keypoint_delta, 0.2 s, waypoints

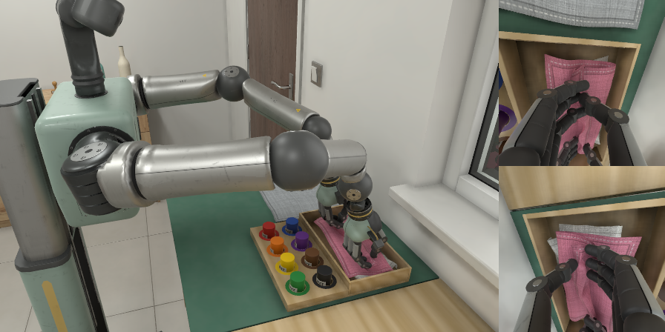R 296 679 787, 26 96 8, -93 27 -26, 11, tips 0 -15 145, 23 14 147, 0 14 147, -23 14 147. L 246 670 929, 25 97 7, 93 -25 25, 0, tips 0 4 144, 23 2 143, 0 -8 148, -23 5 143. Base. Camera 721, -1 46 89, 100 2 0

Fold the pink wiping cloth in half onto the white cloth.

R504499500489503497497500500t500500500i500499500m500499500r500499500 Lt500487493i500500500m500514494r500500500 B500500500
